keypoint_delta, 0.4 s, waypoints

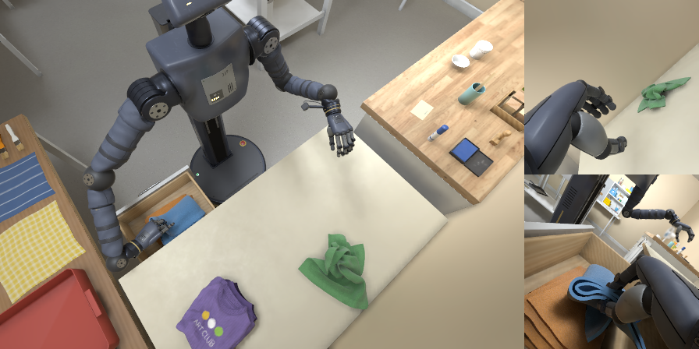R -412 1088 213, 25 89 38, 54 -45 71, 5, tips 20 32 125, 22 53 127, 9 51 126, -12 47 122, -28 88 110. L 304 853 459, 15 77 -62, -19 64 75, 46, tips 15 -16 124, 21 -77 125, 4 -78 125, -12 -78 122, -28 -80 109. Base. Camera 1839, 2 92 38, 100 -2 0

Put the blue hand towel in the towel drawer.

R483517517502498503496503495t500540481i497476489m497490493r500499500l500500500 L500500500500496497497502503t500500500i500500500m500501500r500501500l500500500 B499500500
